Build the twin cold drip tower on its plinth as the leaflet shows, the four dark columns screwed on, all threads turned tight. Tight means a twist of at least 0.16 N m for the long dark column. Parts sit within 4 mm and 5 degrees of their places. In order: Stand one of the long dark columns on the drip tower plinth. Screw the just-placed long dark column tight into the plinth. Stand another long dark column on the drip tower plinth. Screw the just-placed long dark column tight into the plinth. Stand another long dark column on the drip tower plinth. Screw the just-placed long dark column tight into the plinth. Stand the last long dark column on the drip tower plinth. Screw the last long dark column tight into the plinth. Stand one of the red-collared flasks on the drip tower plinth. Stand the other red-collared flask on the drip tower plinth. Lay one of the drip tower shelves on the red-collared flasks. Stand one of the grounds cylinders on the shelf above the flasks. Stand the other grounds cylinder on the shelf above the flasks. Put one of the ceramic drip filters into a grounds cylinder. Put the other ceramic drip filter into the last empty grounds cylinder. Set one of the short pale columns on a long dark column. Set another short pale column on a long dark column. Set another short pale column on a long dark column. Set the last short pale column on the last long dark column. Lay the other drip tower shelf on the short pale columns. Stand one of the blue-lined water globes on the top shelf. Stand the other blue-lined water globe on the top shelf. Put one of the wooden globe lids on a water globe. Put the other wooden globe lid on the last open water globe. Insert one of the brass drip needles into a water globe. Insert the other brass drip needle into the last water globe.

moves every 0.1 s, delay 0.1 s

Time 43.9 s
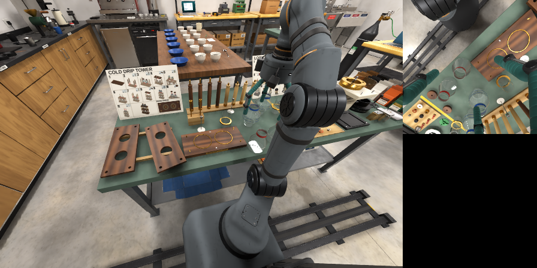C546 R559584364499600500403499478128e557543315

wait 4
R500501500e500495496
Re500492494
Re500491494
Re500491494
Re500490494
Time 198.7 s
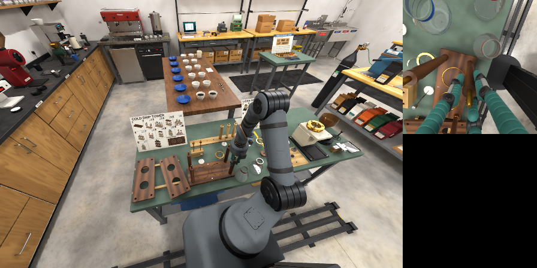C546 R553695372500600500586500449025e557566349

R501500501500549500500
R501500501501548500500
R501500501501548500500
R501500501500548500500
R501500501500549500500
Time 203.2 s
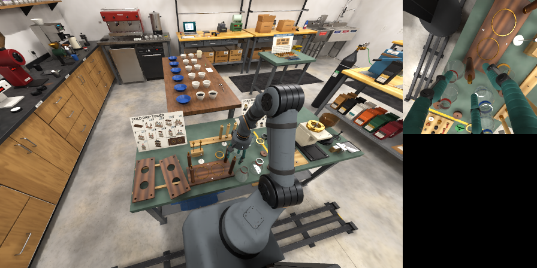C546 R553675372500600500401500510075e559553335

R529484504
R545502506
R551513507
R552519507
R551520507
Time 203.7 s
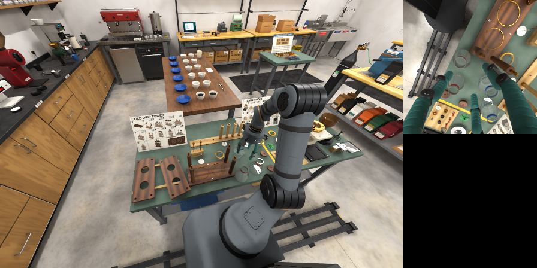C546 R572672375499600499401499510075e572556336

R550522508
R549524510e531523512
R544529509
R534535507
R521536505
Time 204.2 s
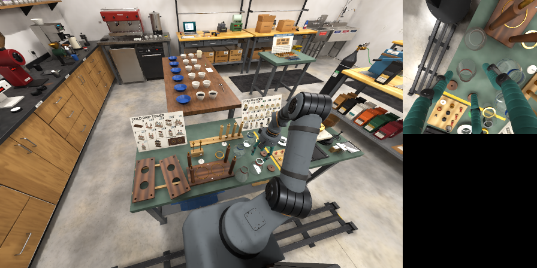C546 R598686379499600499401499510075e588569344

R509531503
R503519501
R501508500
R500501500501500499500
hold
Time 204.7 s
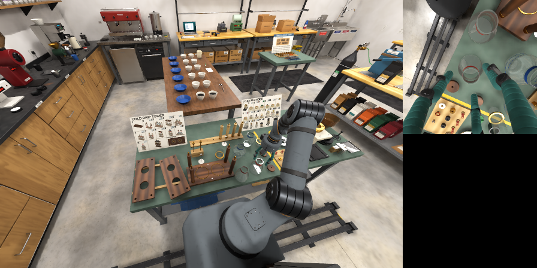C546 R602697380499600499401500510075e590575348

hold
R502508503
R504516505
R503522505
R502524503
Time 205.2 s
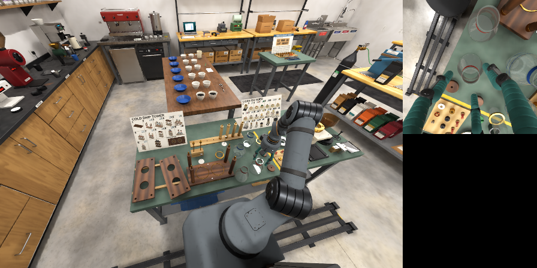C546 R603702381500600500401500510075e592580351

R501522501
R500516500
R500508500
hold
hold
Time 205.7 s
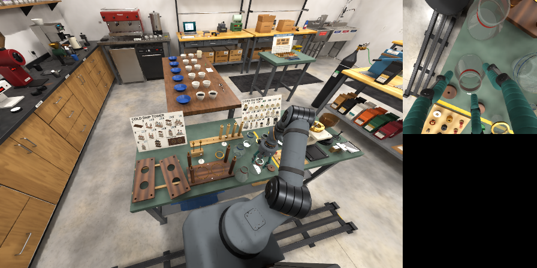C546 R603711382500600500401500510075e593586353

R500500500500500500465
hold
hold
hold
hold
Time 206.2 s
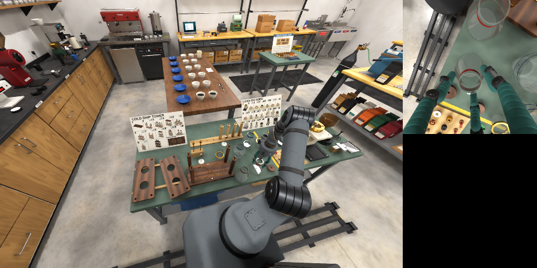C546 R603711382500600500401500510055e593586354

hold
hold
hold
R500500500500500500493
R500500500500500500504
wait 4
R500489500
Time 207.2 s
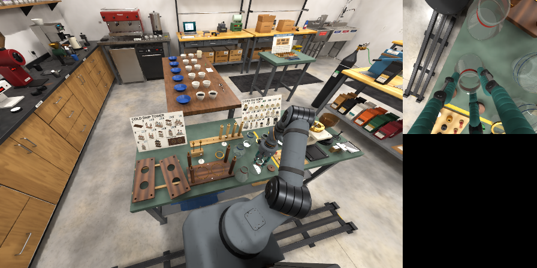C546 R603711382500600500401500510047e593586354

R500477500
R499464500
R498456500
R493451502
R486450504
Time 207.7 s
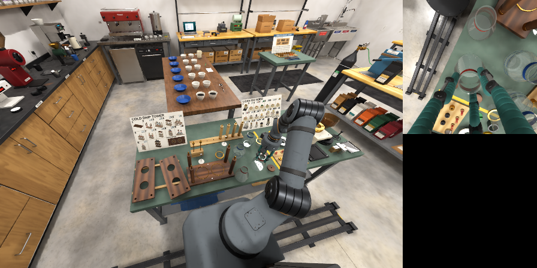C546 R602691382500600500401500510047e589571346

R478452506
R473454508e478477485
R470456509
R468457508
R465460506
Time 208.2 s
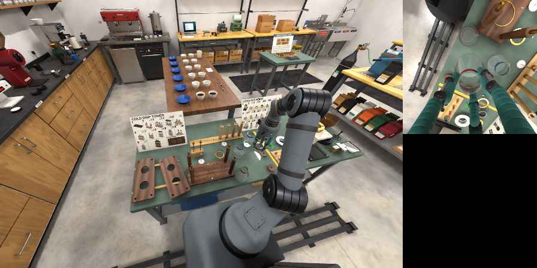C546 R588665386500600500401500510047e577558338

R461463505
R457467502500500500500
R454471499
R452476495
R450481493
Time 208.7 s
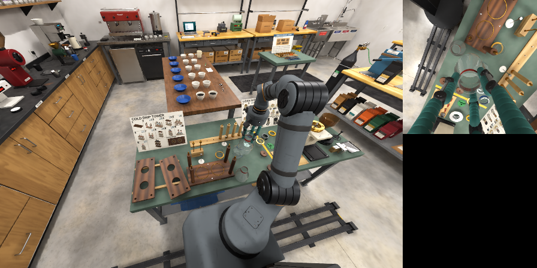C546 R564648386500600500401500511047e564550332

R449486492
R448492491
R449505490
R454518491
R466532493
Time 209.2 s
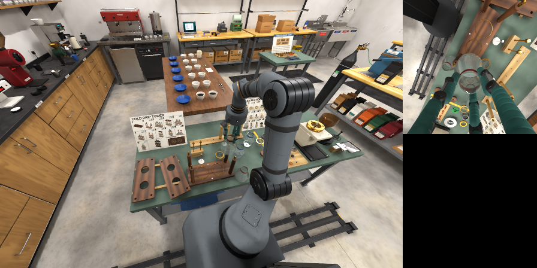C546 R537648381501600500401501511047e551548330

R478544496e488512519
R490551498
R498552499
R500553500
R500553500
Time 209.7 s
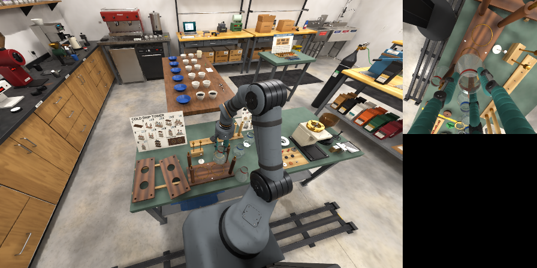C546 R531675380501600500401501511047e544557343

R501550500
R502546500
R502537500
R501526500
R501513500
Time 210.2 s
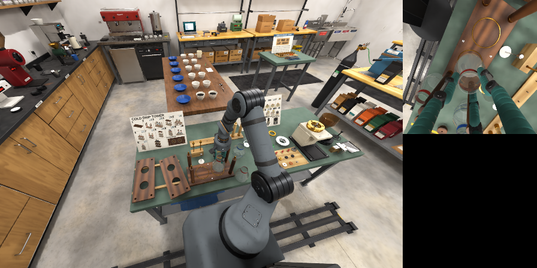C546 R531698380501600500401501511047e540570356

hold
hold
hold
R499506500
R499511499
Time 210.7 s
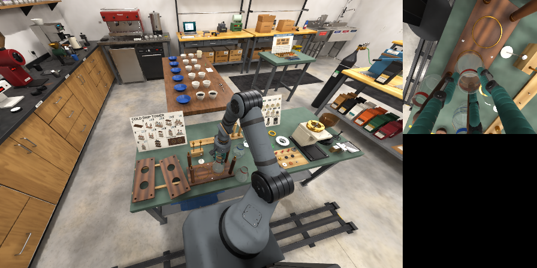C546 R531700380500600500401501511047e540572357

R499512499
R499509499
R500508499
R500507500
R500504500
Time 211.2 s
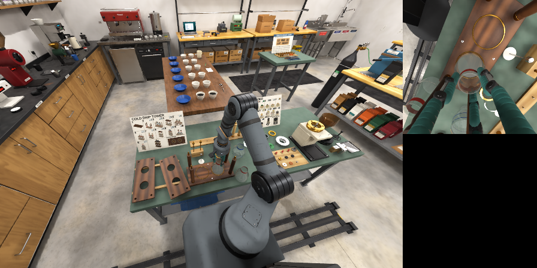C546 R531705379501600500401501511047e538576360

hold
hold
R500502500500500500529
hold
hold
hold
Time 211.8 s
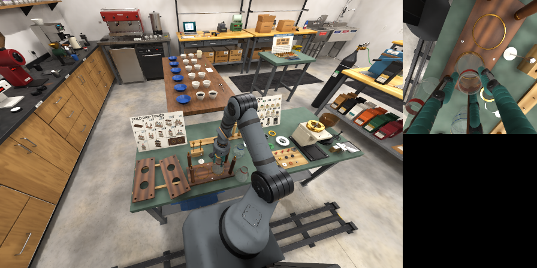C546 R531706379501600500401501511057e538576360

hold
hold
hold
hold
R500493500e503497494
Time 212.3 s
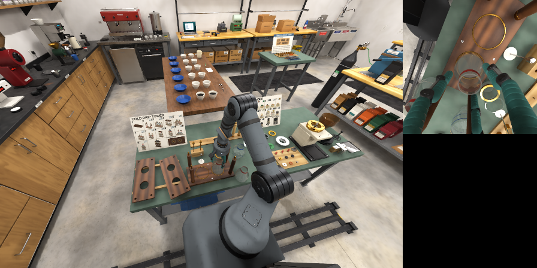C546 R531706379501600500401501511076e538576360

R500482500
R500468500500499501500
R500457500499497500500
R505454497499496500500
R515456493500495500500
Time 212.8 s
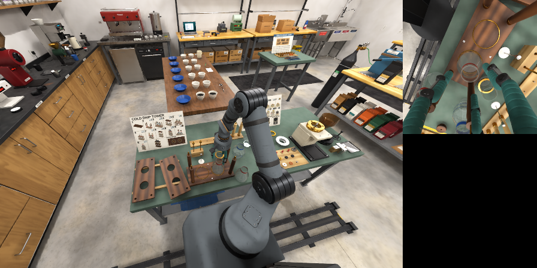C546 R531687379500600500400500507076e543563349

R530468485500494500500
R542487478499494500500
R548501475499494500500
R549506475499495499500
R549507477499495499500
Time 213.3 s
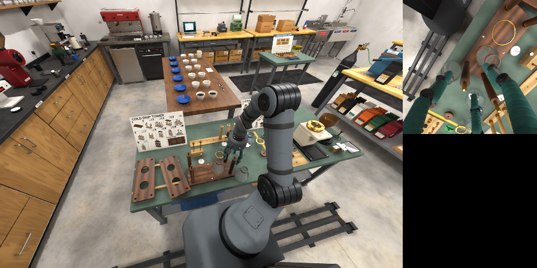C546 R553680368500600500400500496076e558556338

R549509482500495500500
R542517493500495500500
R531528507500495499500
R517533514500496499500
R506530509500497499500
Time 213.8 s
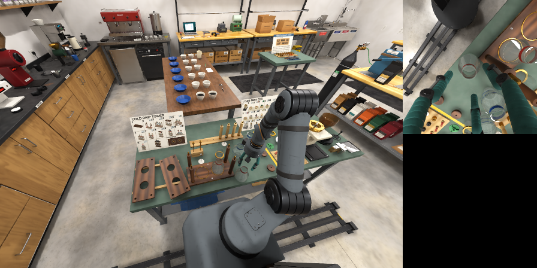C546 R572692366499600500401499487076e572564343

R501519502500498499500
R499507500
hold
hold
hold
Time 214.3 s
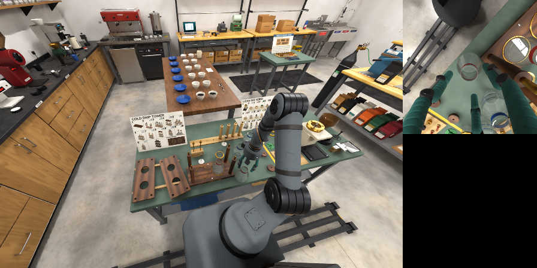C546 R573697367500600500401500485076e572567347

R500500500
R500502500
R501509500
R502516501e503514504
R503521501e503518509
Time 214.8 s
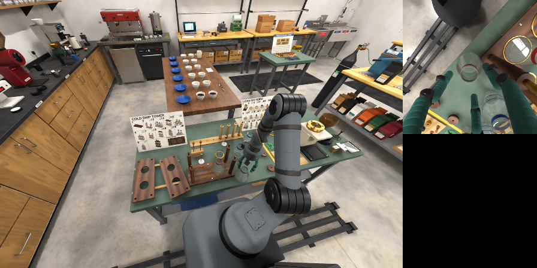C546 R573701367500600499401500485076e572571348

R502524499e502519512
R500521500
R500515501
R500508500
hold
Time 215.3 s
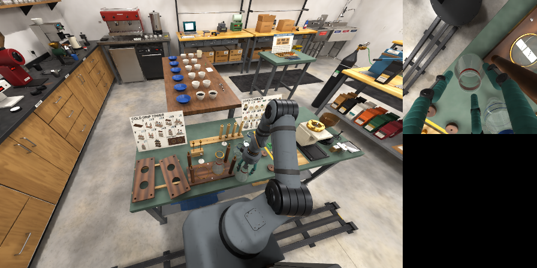C546 R574710367500600499401500485076e573578353

hold
R500499500500500500465
hold
R500500500
hold
hold
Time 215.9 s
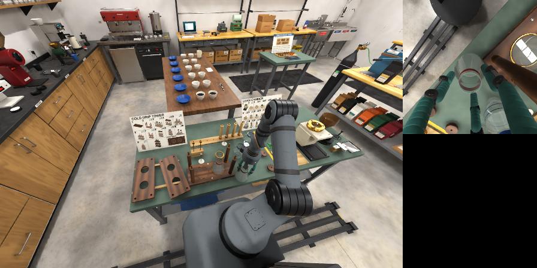C546 R574710367500600500401500485058e573578353

hold
hold
hold
R500500500500500500493
R500500500500500500504
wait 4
R500490500
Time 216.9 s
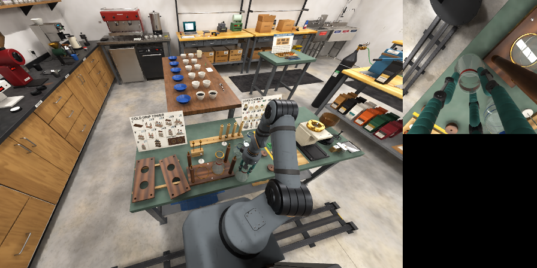C546 R574710367500600500401500485047e573578353

R498480498
R490477490
R479478481
R472482475
R468485471e477484475
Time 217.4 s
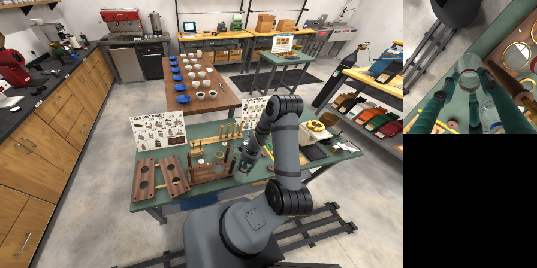C546 R566699360501600500401501485047e566567346

R466486469e477487467
R463485468e477487465
R458485473
R454485480e472489474
R451486494e473493483
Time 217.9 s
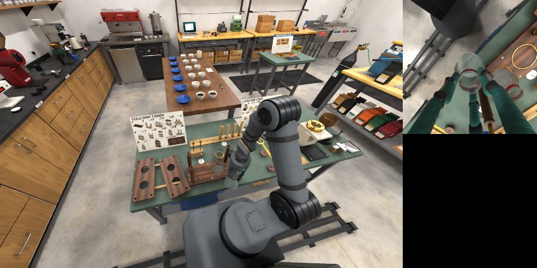C546 R544691345501600500401501485047e552561328

R451487506e475495494
R453489519
R455492529
R459494534
R461494536
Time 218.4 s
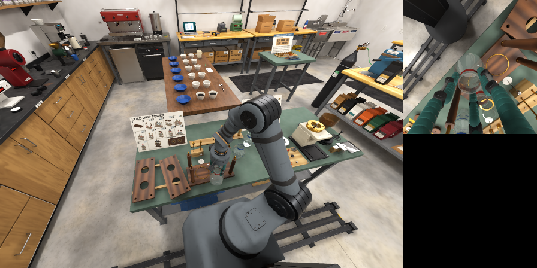C546 R519686356501600499401501485047e538561332

R462498536
R463505535
R471519528
R480530519
R490529509
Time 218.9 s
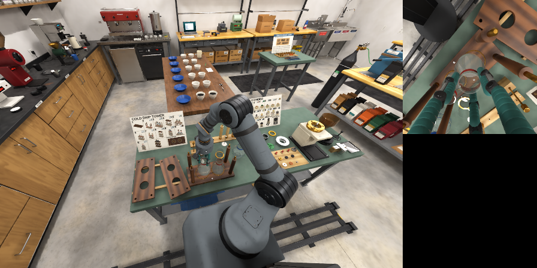C546 R502693371501600498401501485047e525572345

R497522503
R500512500
R501503500
hold
hold
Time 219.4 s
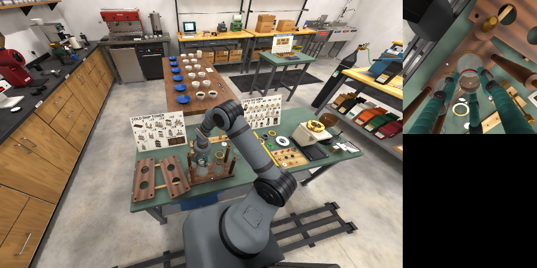C546 R501699373500600500401500485047e523576347

R500505499
R500511498
R499511499
R499508499
R500507499
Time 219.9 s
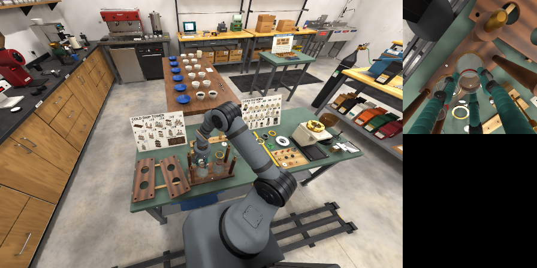C546 R501703372501600500401500485047e522579349

R500507500
hold
R500501500
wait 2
R500501500500500500540
R500501500500500500540
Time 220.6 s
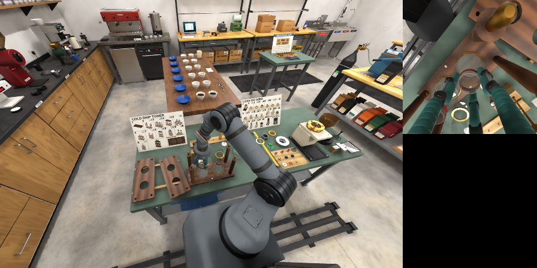C546 R501705372500600500401500485047e521580349

R500501500500500500540
R500501500500500500540
R500500500500500500538
hold
hold
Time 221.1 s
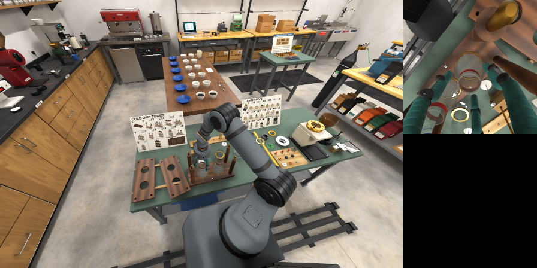C546 R501705372500600500401500485086e521581349

hold
hold
hold
R501494500
R501484500
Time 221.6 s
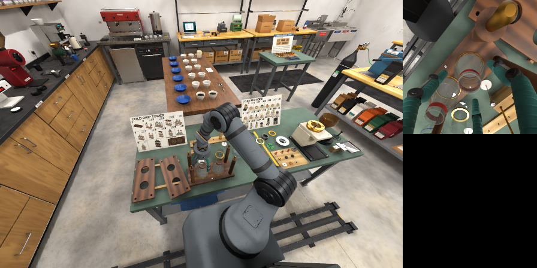C546 R501704372500600500401500485098e522580349

R495478495500499500500
R484479488500497500500e497486485
R474487480500496500500
R466496474500495500500
R460503470500494500500
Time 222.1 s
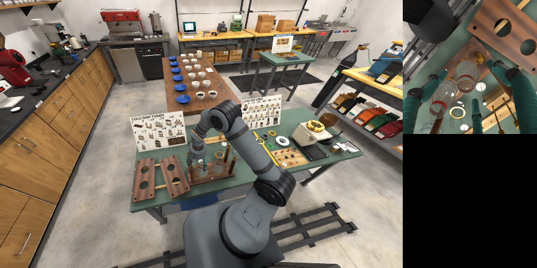C546 R491696364500600500402500479098e517574341

R458506470499494500500
R456508474499495500500
R454511481500495500500
R453516492500494501500
R455520503500494501500
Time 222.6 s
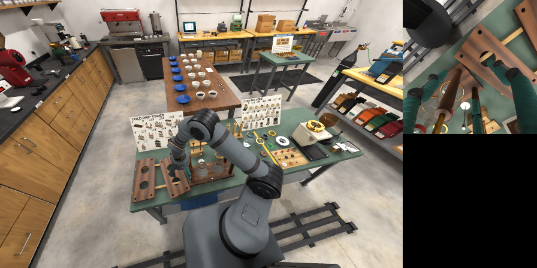C546 R469700352501600500405501470098e502578336

R457523514500495501500
R460525522500495501500
R464525525500494501500
R467524525501495501500
R474522521501496501500
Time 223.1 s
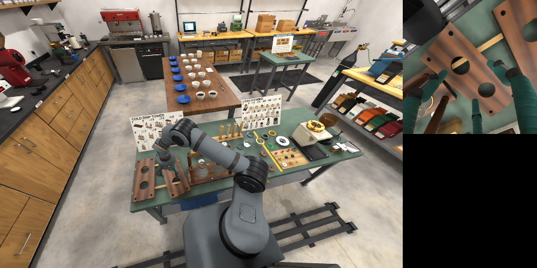C546 R447713361501600499408501460098e484594343

R484520514501496501500e491525507
R492514508
R498506504
hold
hold
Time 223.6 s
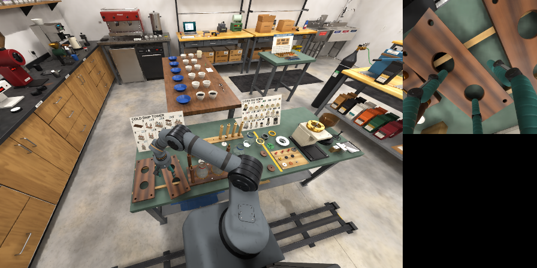C546 R441721366501600500410500456098e477606347

hold
R502507498
R503514495
R502520496
R500522498
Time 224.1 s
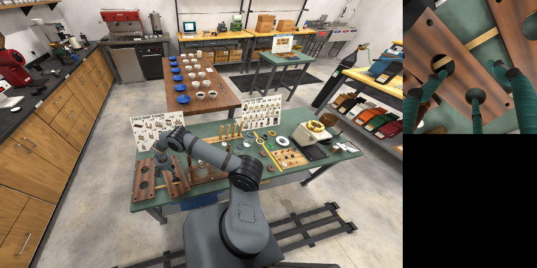C546 R441726365501600500410500456098e477609346

R500519499
R500514499
R500507500
hold
hold
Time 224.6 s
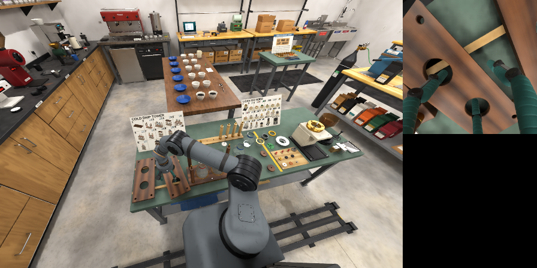C546 R441733364500600500410500456098e476614347

hold
R500500500500500501467
hold
R501500500500500500500
R500500500
hold
